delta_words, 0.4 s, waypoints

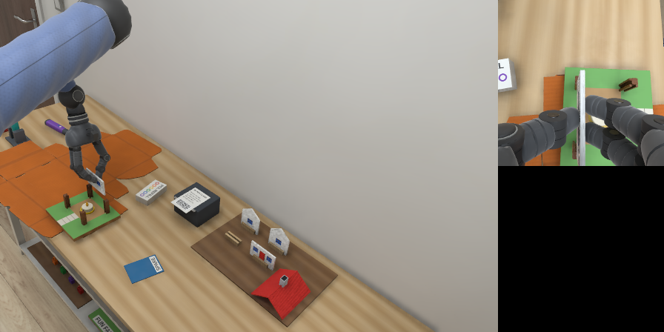R -426 876 1095, 24 92 -30, -70 -5 -72, 0, tips 0 -12 176, 15 11 177, -15 11 178. Camera 1019, 6 58 81, 100 -10 0

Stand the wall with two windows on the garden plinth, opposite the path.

R right 3 down 4 near 1 tipnear 2 cw 1 tipleft 1 open 1t500506498i500495498m500496499
